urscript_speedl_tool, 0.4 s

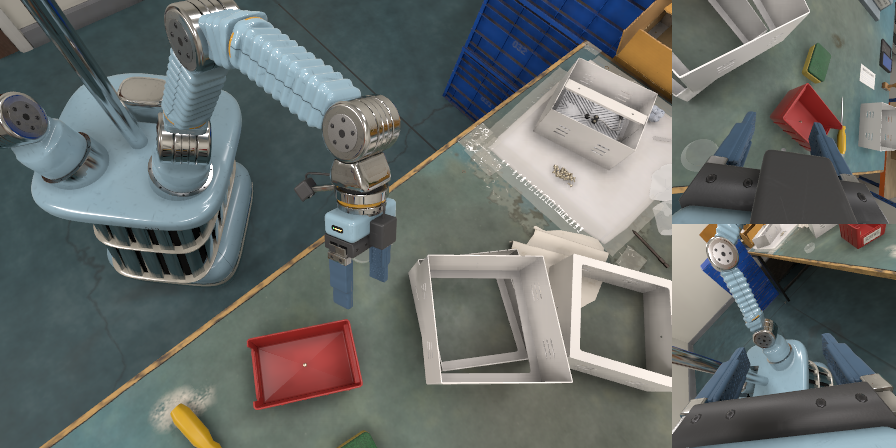R -579 461 262, 81 50 30, 13 35 -93, 94. L 63 537 142, 7 76 -65, -69 -44 -58, 72. Camera 680, 4 92 40, 100 -5 0

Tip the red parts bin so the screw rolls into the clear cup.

speedl(in_tool([0.000, 0.000, 0.000, 0.00, 0.00, 0.00]), a=5) # right
rq_move(0) # right
speedl(in_tool([0.025, 0.006, 0.094, 0.09, -0.08, 1.09]), a=5) # left
rq_move(139) # left
